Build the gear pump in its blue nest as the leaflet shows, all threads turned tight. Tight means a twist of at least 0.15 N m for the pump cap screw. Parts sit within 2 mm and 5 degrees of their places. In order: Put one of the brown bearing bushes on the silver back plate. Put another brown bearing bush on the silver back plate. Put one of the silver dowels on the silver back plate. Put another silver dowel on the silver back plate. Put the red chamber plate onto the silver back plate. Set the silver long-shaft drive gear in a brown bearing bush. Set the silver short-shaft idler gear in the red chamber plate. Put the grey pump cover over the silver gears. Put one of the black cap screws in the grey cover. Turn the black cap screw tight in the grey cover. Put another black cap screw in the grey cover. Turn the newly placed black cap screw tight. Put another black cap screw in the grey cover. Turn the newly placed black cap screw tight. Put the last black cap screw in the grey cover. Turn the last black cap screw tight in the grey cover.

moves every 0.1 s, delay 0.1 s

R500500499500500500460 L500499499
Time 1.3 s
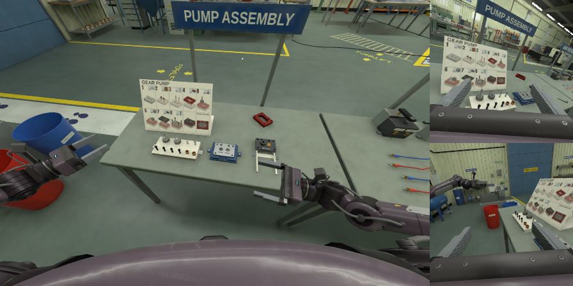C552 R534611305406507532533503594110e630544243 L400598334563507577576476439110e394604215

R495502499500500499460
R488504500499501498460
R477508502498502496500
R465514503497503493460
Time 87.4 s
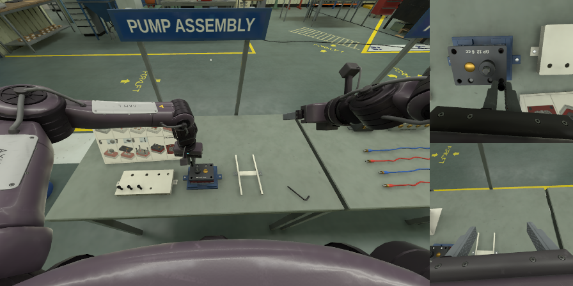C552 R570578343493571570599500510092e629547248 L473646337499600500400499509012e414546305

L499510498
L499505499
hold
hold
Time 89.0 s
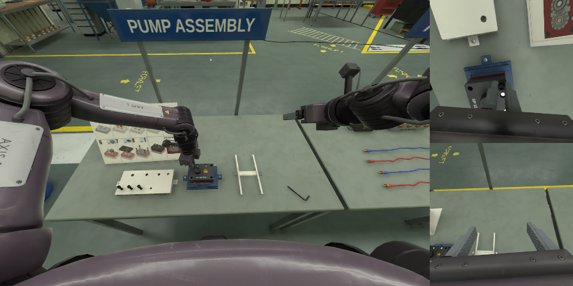C552 R570579343493571570599500510092e629547248 L473650338499600501541500591012e421536306

L500501497499555500500e500503501
L500501497499555500500e502501501
L500501497500555500500e502503501
L500501497499555500500
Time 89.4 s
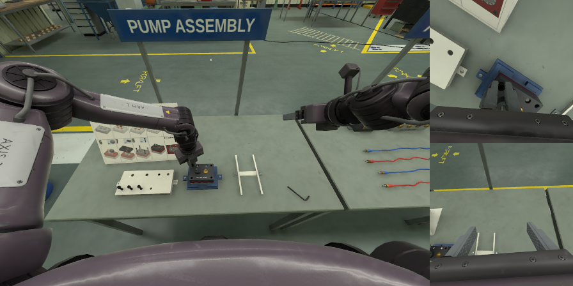C552 R570579343493571570599500510092e629547248 L473650338499600501595500530012e421536306

L500501497499555500500e502502501
L499501497499556500500e501504501
L499501497499556500500e502502501
L499501497499555500500e500504501
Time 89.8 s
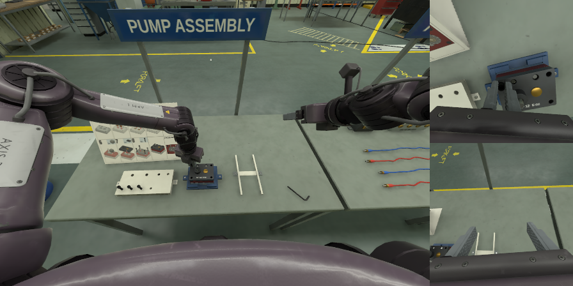C552 R570579343493571570599500510092e629547248 L473650338499600500586501450012e421536306

L499501497499555500500e501503501
L499501497499555500500e502502501
L499500497499555500500e502503501
L499500497499556500500
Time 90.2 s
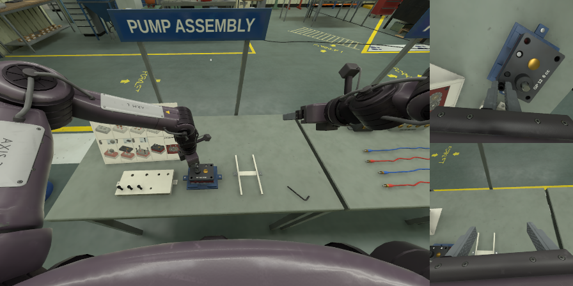C552 R570579343493571570599500510092e629547248 L473650337499600500521501402012e421536306

L498500498500555500500e503501501
L498500498500555500500
L498500498499551500510
L499500498499532500506
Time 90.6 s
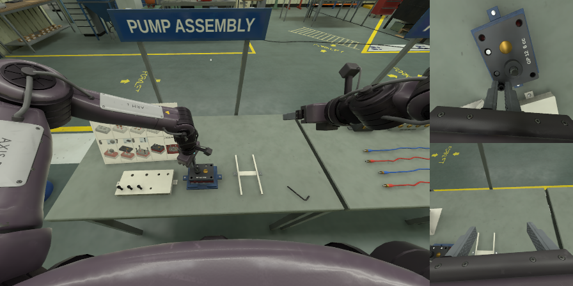C552 R570579343493571570599500510092e629547248 L473650337500600501441500419012e423533306

hold
hold
L499500498500500500500
hold
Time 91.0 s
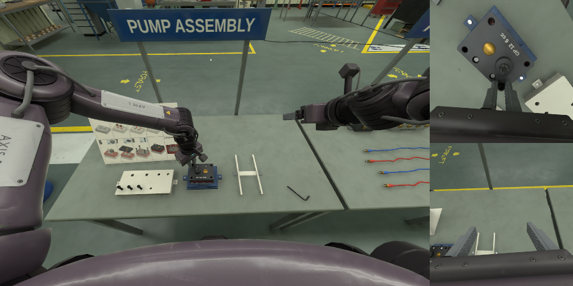C552 R570579343493571570599500510092e629547248 L473650337500600500427500431020e423533306

L499499499500496500500
L499499500500476500500
L499500500500456500500
L498500499501447500500
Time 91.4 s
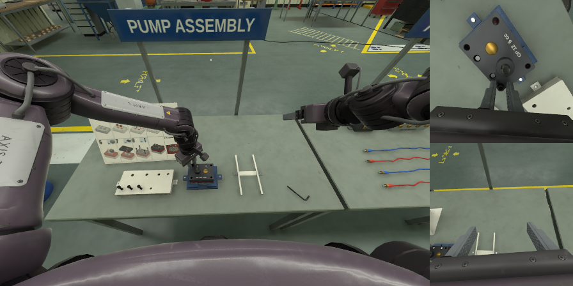C552 R570579343493571570599500510092e629547248 L473650337500600500446500416018e421536306

L498499499501446500500
L499499499500445500500
L500500499500445500500
L500500499500445500500
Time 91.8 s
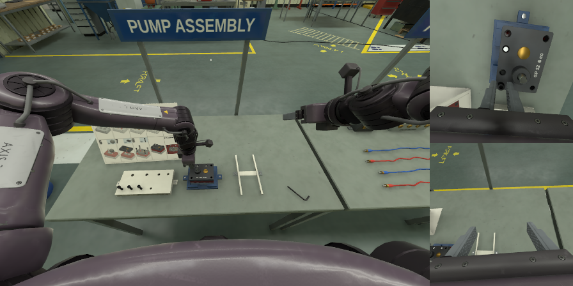C552 R570579343493571570599500510092e629547248 L473650337500600500526500403018e417543306

L499499499501445500500
L499499499501445500500
L499500499500446500500
L499500499500446500500e499511500
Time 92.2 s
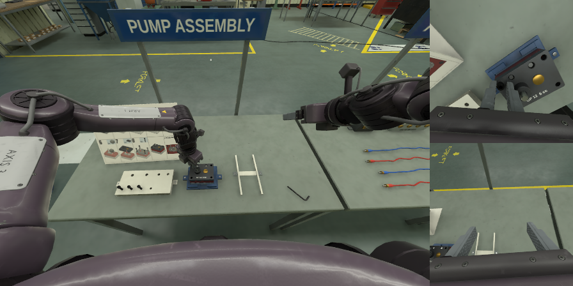C552 R570579343493571570599500510092e629547248 L473650337500600500589500455018e414550305

L499500499500445500500
L499499499501445500500
L500499499501445500500
L499499499500446500500e502505501
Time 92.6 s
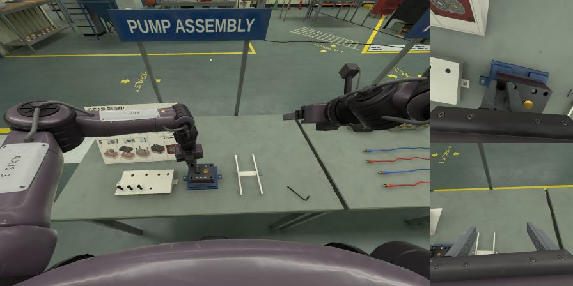C552 R570579343493571570599500510092e629547248 L473650337499600500593500536018e413555304

L499500499500446500500e501500500
L500499499501445500500e502499501
L499500499500445500500e501499500
L499499499500445500500e501502500
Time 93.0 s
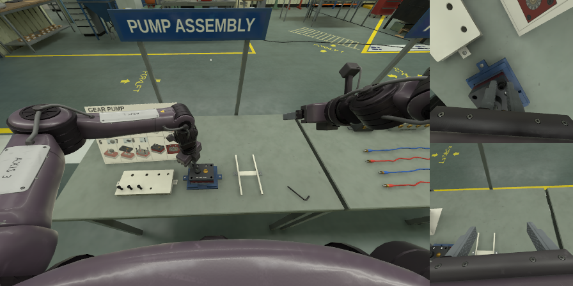C552 R570578343493571570599500510092e629547248 L473650337499600500536500593018e413554304

L499499499500445500500e501499500
L499500499501445500500e502500501
L499499499501445500500e502499501
L499500498500445500500
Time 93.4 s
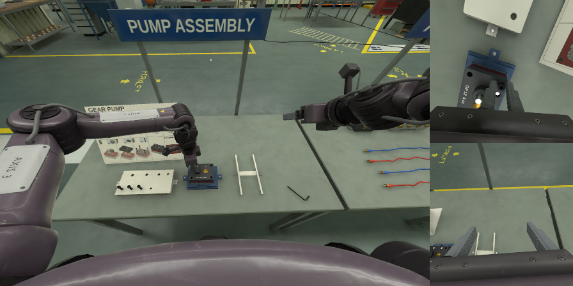C552 R570579343493571570599500510092e629547248 L473650337499600500455499589018e413555304

L499499499500445499500e500500500
L499500499500445499500e500499500
L499499499500449500500
L499500499500468500500
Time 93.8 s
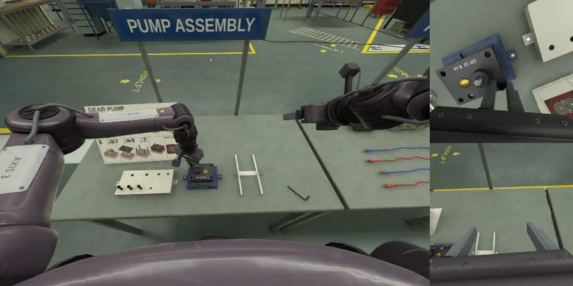C552 R570578343493571570599500510092e629547248 L473650337500600500404500527018e413556304

hold
hold
hold
L499499498500500500482
hold
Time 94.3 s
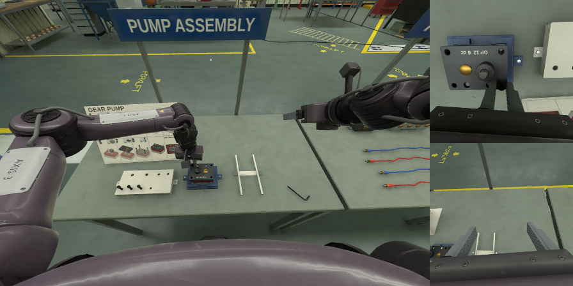C552 R570578343493571570599500510092e629547248 L473650337500600500400500509018e412557304

L499499499
hold
hold
hold
L500499499500513500500
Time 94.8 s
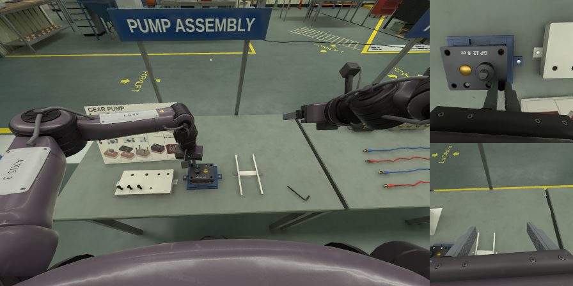C552 R570578343493571570599500510092e629547248 L473650337500600500400500509011e412557304

L500499499500535500500
L500499499500550500500e504488502
Re500498503 L500499499500554500500
L500499499500554500500
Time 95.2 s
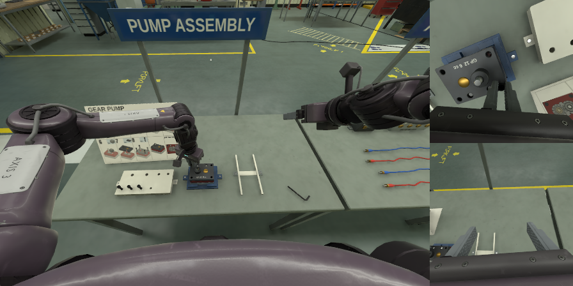C552 R570578343493571570599500510092e629546248 L473649338499600500420500560011e414551305

L500499499500555500500
L500499499500555500500
L500498499500555500500e506486502
L500498499500555499500
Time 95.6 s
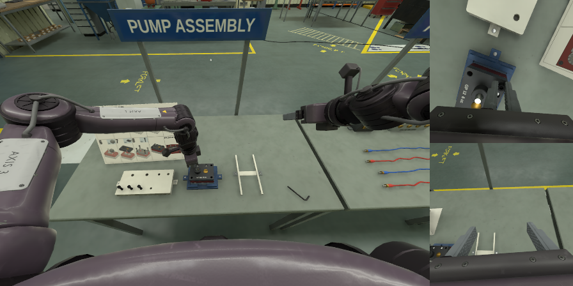C552 R570579343493571570599500510092e629547248 L473650338499600500480500598011e415549305

L500498499500555500500
L500498499500555500500e510486502
L500498499500555500500
L500498499500555500500
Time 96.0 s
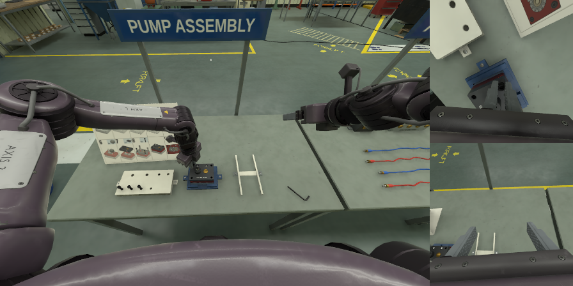C552 R570579343493571570599500510092e629547248 L473650337500600500568500573011e419541306

L500498499500555500500e511485501
L500498499500554500500e509490501
L500498499500554500500e504494500
L499498499500555500500e501499500
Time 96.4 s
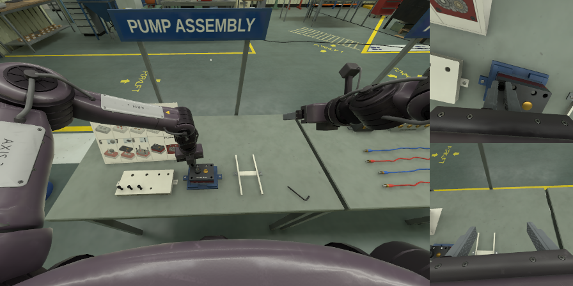C552 R570579343493571570599500510092e629547248 L473650337500600500600500510011e421536306

L499498499500555500500e498503500
L499497499500555500500e502502501
L499497499500555500500e503500501
L499497499500555500500e503501501
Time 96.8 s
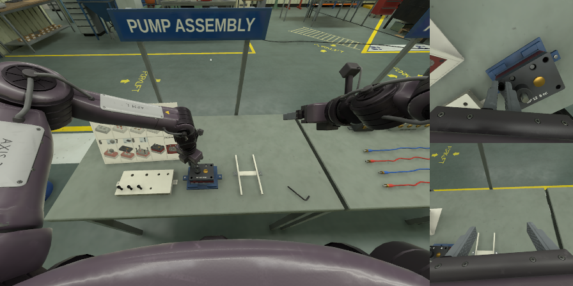C552 R570578342493571570599500510092e629547247 L473650337500600500566500425011e421536306

L499497499500555500500e501499500
L499497499500555500500e501499500
L499497499500555500500e502502501
L499497499500554500500e503500501
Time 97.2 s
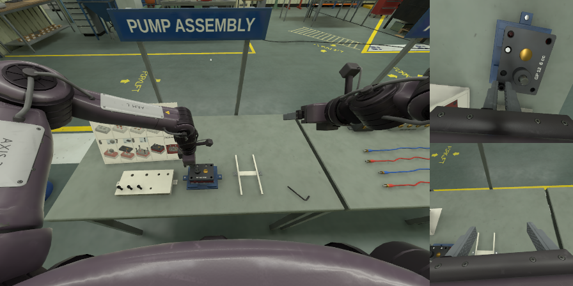C552 R570578342493571570599500510092e629547247 L473650337500600500489500401011e421536306

L499497499500555500500
L499497499500543500510
L499497499500520500507
hold
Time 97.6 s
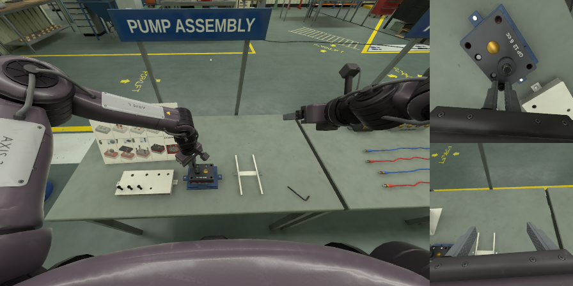C552 R570579342493571570599500510092e629547248 L473651337500600500428500430011e423534306

hold
hold
hold
L499500498500488500500
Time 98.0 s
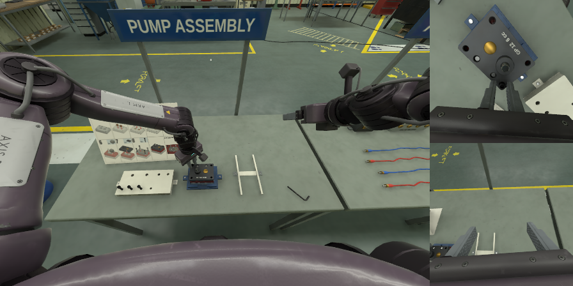C552 R570579343493571570599500510092e629547248 L473650338500600500427500431018e423533306

L499500498500466500500
L499500499500450500500
L499500499500445500500
L498499499500445500500
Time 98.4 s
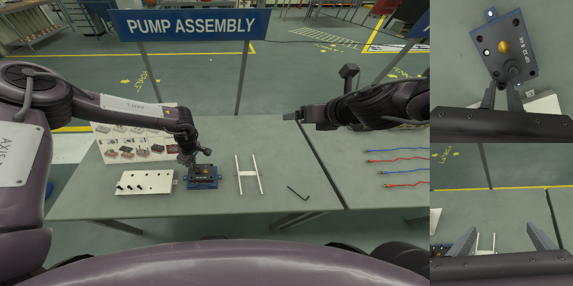C552 R570579343493571570599500510092e629547248 L473650338500600500474500403018e419539306

L499499498500445500500
L499500498500445500500
L499500499501446500500
L499500499501446500500
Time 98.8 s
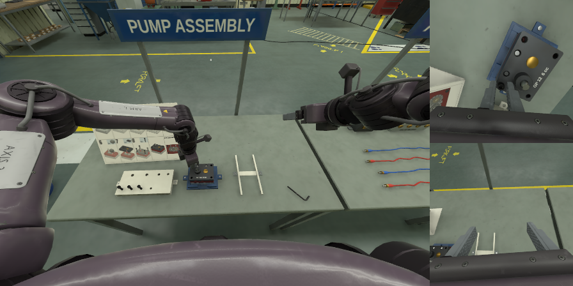C552 R570579343493571570599500510092e629547248 L473650337500600500555500416018e416546305

L500499499500445500500
L499499499500445500500e498511500
L499500499500445500500
L499500499501445500500
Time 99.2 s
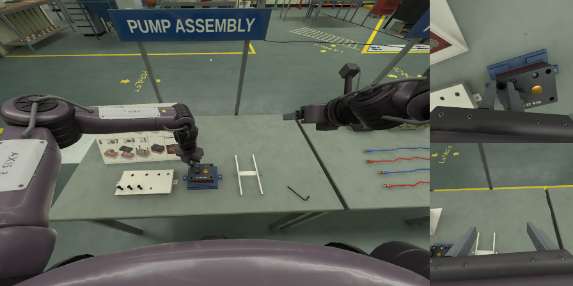C552 R570579343493571570599500510092e629547248 L473650338500600500597500474018e414550305

L499499499501445500500
L499499498500445500500e502503501
L499500498500446500500
L500499499501446500500e502501501
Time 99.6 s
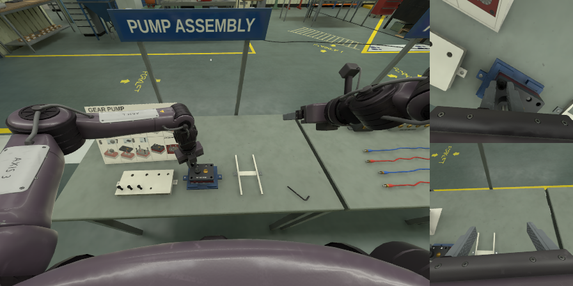C552 R570579343493571570599500510092e629547248 L473650337499600500578500563018e413555304

L499500499500445500500e502500501
L499498500500445500500e501501500
L498499499500445500500e502498501
L499500499501445500500
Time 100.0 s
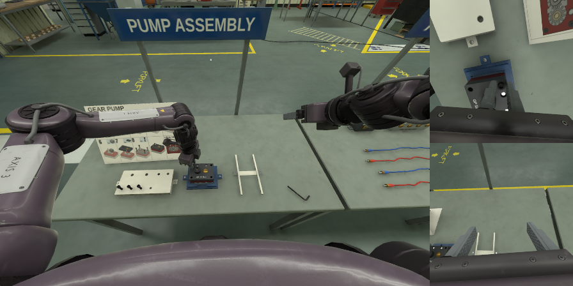C552 R570578343493571570599500510092e629547248 L473650337499600500506500600018e413554304

L500500498501445500500e502501501
L499499498500445499500e500500500
L499498499500445499500e503498502
L498500499500445500500e502500501
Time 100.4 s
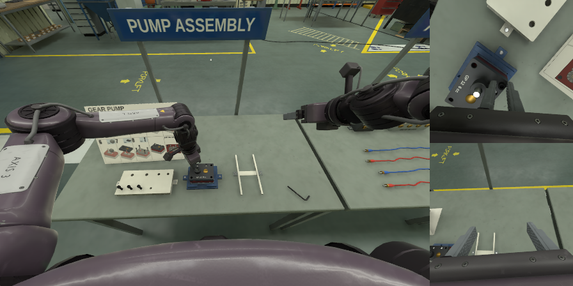C552 R570579343493571570599500510092e629547248 L473650337500600500430500571018e413554304

L499500499500445500500
L499499499500458500500
L499499499500480500500
hold
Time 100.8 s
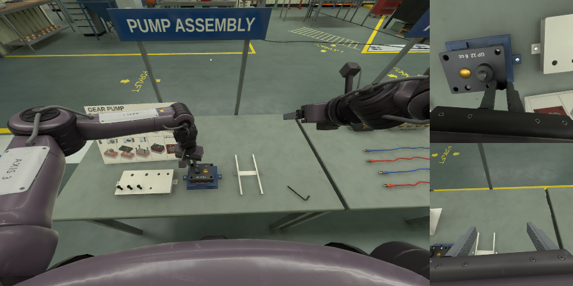C552 R570578343493571570599500510092e629547248 L473649338499600500401499513018e412556304

hold
L500499499501500500482
hold
hold
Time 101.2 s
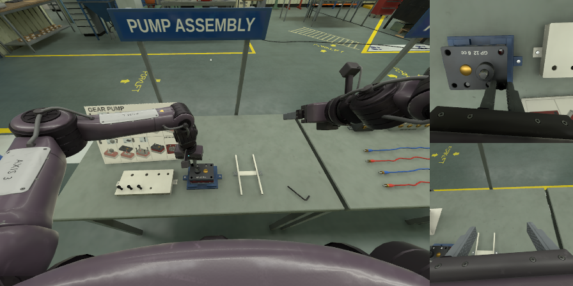C552 R570578343493571570599500510092e629547248 L473649337499600500400499509018e412557304

hold
hold
hold
L499500499500504500500
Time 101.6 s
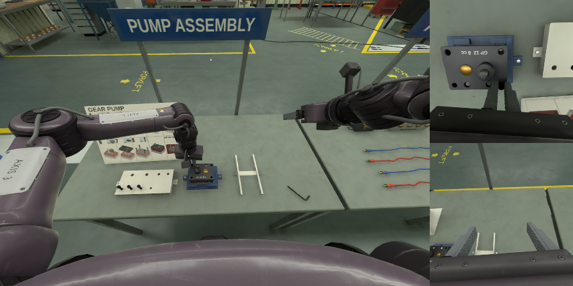C552 R570578343493571570599500510092e629547248 L473649337499600500400499509011e412557304

L499500499500523500500
L499500499499544500500e504489502
L499500499499553500500
L499500499500555500500
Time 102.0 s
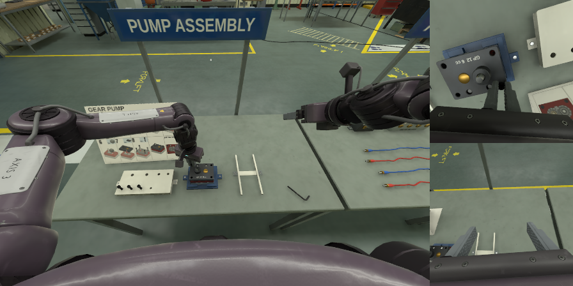C552 R570578343493571570599500510092e629547248 L473650338499600500414499551010e413553305

L499500499500555500500e506488502
L499500499500555500500
L499500499500554500500
L499500499500555500500e507486502
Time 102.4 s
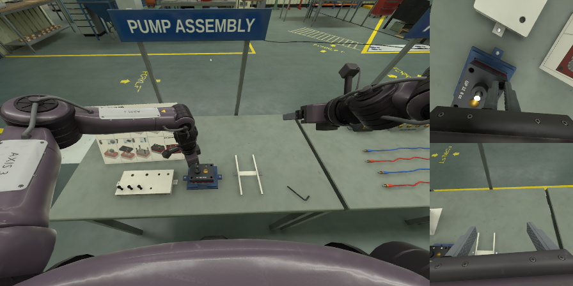C552 R570579343493571570599500510092e629547248 L473650338500600500481500598010e415548305

L499500499500555500500
L499500499500555500500
L499500499500555500500e510486502
L499500499500554500500
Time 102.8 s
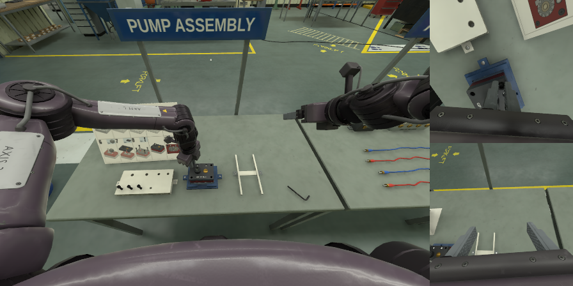C552 R570578343493571570599500510092e629547248 L473649338500600500560500580010e418541306

L500500499500554500500
L499500499500555500500
L499500499500555500500e508492501
L499500499500555500500e504499501
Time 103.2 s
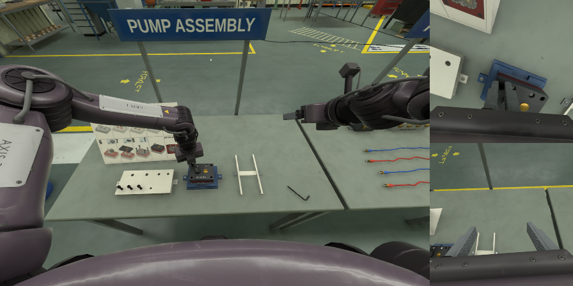C552 R570578343493571570599500510092e629547248 L473650338500600500600500509010e421536306

L499500499500555500500e503501501
L499500499500554500500e502502501
L499500499500555500500e503500501
L499500499500555500500e503501501
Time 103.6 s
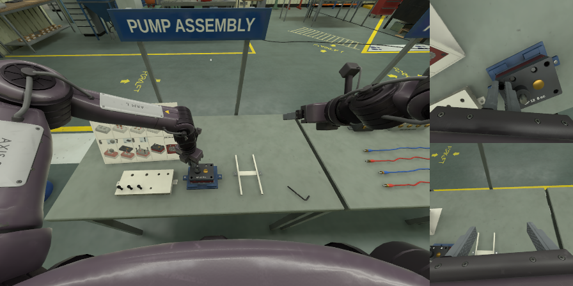C552 R570578343493571570599500510092e629547248 L473650338500600500574500433010e421536306

L499500499500555500500e501503501
L499500499500555500500e501503501
L499500499500555500500e502502501
L499500499500554500500e502502501
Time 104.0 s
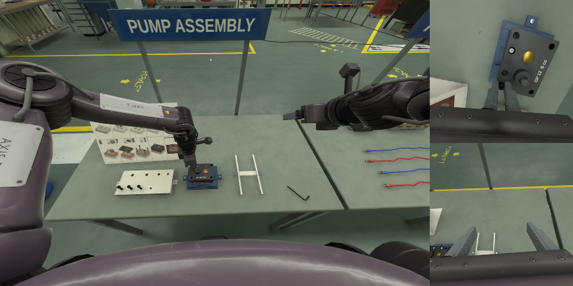C552 R570578343493571570599500510092e629547248 L473650338500600500499500400010e421536306

L499500499500555500500e504500501
L499500499500551500510
L499500499500532500507
hold
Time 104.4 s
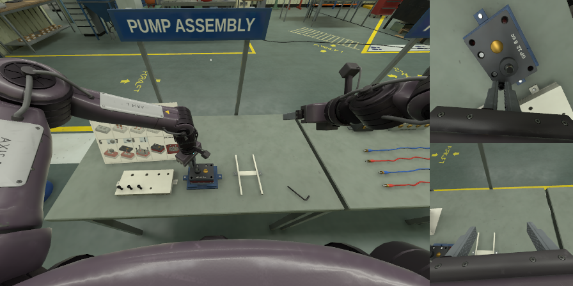C552 R570578343493571570599500510092e629547248 L473650338500600500434500425010e422534306

hold
L499500499500496500500
L499499499500477500500
L499499499500456500500
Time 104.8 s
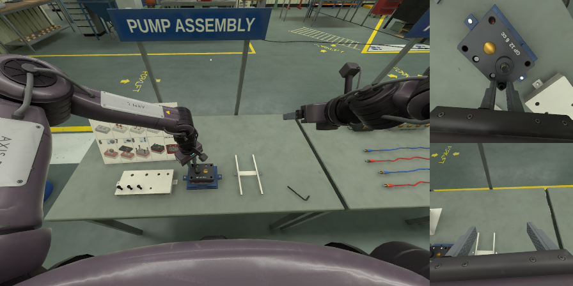C552 R570578343493571570599500510092e629547248 L473650337500600500432500427017e422535306

L499499498500447500500
L499500499500445500500
L499500499500445500500
L499500499501445500500
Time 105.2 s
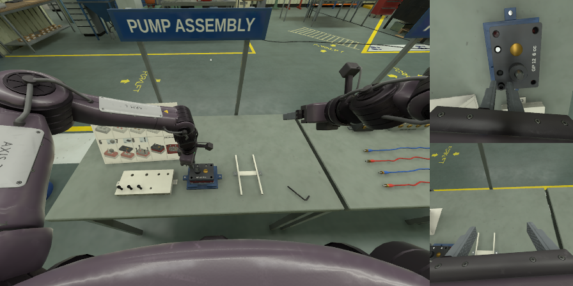C552 R570578343493571570599500510092e629547248 L473650338500600500505500400017e417542306

L499499499501445500500
L499499498500445500500
L499499498500445500500e497511500
L499500499500445500500
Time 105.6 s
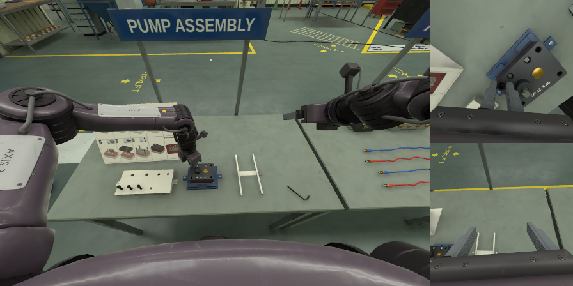C552 R570578343493571570599500510092e629547248 L473650337500600500578500437017e415548305

L499500499500446500500
L499500499500446500500
L499499499501445500500
L499499499501445500500e500508500
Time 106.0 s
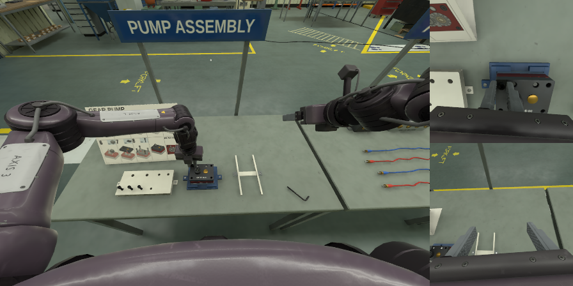C552 R570579343493571570599500510092e629547247 L473651338500600500599500515017e413555304

L499500499500445500500e502501501
L500499499500445500500e504499502
L500499499500445500500e504498502
L499499498500445500500
